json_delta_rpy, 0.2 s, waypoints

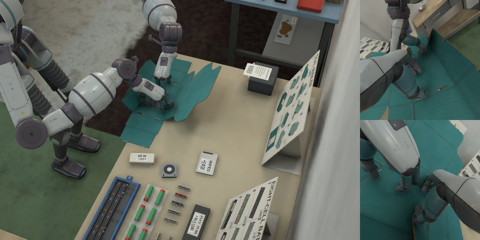R 642 -77 835, 1 -1 -100, 100 -3 1, 29, tips 24 24 133, 25 91 135, 9 55 93. L 642 42 844, 11 -1 -99, -6 100 -2, 56, tips 21 -20 153, 30 -96 155, 6 -97 155. Base. Camera 1212 -1197 2352, -23 57 -79, 94 34 -3

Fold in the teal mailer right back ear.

{"right": {"position": {"x": -15.1, "y": -21.3, "z": 41.1}, "rotation": {"roll": 0.1, "pitch": -0.1, "yaw": 0.0}, "thumb": {"thumb_x": -0.1, "thumb_y": -0.2, "thumb_z": -0.7}, "index": {"index_x": -0.2, "index_y": 0.2, "index_z": -0.2}, "middle": {"middle_x": 0.0, "middle_y": 0.1, "middle_z": 0.0}}, "left": {"position": {"x": -1.3, "y": 1.9, "z": -14.3}, "rotation": {"roll": 0.0, "pitch": 0.3, "yaw": -0.2}, "grip": 0.48, "thumb": {"thumb_x": 1.0, "thumb_y": 0.9, "thumb_z": 0.1}, "index": {"index_x": 0.8, "index_y": -1.0, "index_z": -0.1}, "middle": {"middle_x": 0.0, "middle_y": 0.3, "middle_z": 0.0}}, "base": {"forward": 0.0, "left": 0.1, "turn_left": 0.0}}
